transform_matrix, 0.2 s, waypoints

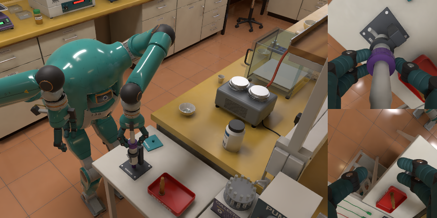R 441 -313 301, 0 0 -100, -68 73 0, 39, tips 0 -29 145, 12 28 146, -12 28 146. L 472 -80 157, 0 0 -100, 65 76 0, 28, tips 0 23 145, 12 -22 146, -12 -22 146. Base. Camera 1099 -540 968, -55 54 -64, 68 73 3
right matrix: -0.732 -0.681 0.001 0.441 -0.681 0.732 0.004 -0.313 -0.003 0.003 -1.000 0.301; gripper: 0.039; thumb: 0.000 -0.029 0.145; index: 0.012 0.028 0.146; middle: -0.012 0.028 0.146
left matrix: -0.759 0.651 0.000 0.472 0.651 0.759 -0.004 -0.080 -0.003 -0.003 -1.000 0.157; gripper: 0.028; thumb: 0.000 0.023 0.145; index: 0.012 -0.022 0.146; middle: -0.012 -0.022 0.146
base: 0.000 0.000 0.000

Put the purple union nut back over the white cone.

right matrix: -0.732 -0.681 0.000 0.441 -0.681 0.732 0.004 -0.313 -0.003 0.003 -1.000 0.301; middle: -0.012 0.027 0.146
left matrix: -0.357 0.934 -0.002 0.474 0.934 0.357 -0.003 -0.079 -0.003 -0.003 -1.000 0.155; gripper: 0.013; thumb: 0.000 0.003 0.138; index: 0.012 -0.008 0.142; middle: -0.012 -0.006 0.140
